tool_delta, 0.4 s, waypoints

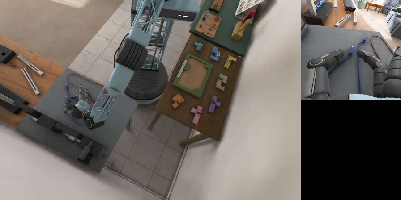R -395 1076 392, -72 40 57, 56 -14 81, 32, tips 0 -29 176, 30 122 159, 0 27 178, -30 122 159. Base. Camera 1113, 12 92 37, 99 -13 0

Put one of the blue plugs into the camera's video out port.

R488502521500500500499t500500500i500503497m500500500r500503497 B500500500
